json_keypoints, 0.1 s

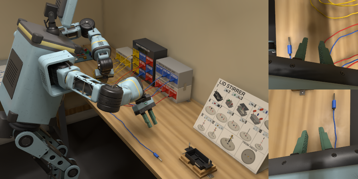R 405 -508 96, 16 -58 -80, -97 -24 -2, 28. L 407 60 96, 16 59 -79, 96 -26 0, 28. Base. Camera -340 -1568 970, 46 76 -47, 86 -51 0
{"right": {"points": [385.5, -438.1, 191.9, 428.0, -502.4, 96.8, 381.0, -514.0, 96.0]}, "left": {"points": [387.8, -10.5, 191.2, 430.6, 53.4, 96.0, 383.9, 66.1, 95.8]}, "base": [0.0, 0.0, 0.000]}

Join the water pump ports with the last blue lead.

{"right": {"points": [376.4, -483.6, 176.0, 408.1, -554.4, 81.3, 359.9, -558.7, 80.7]}, "left": {"points": [371.5, -18.4, 176.8, 403.0, 51.7, 81.5, 354.9, 57.0, 81.8]}}
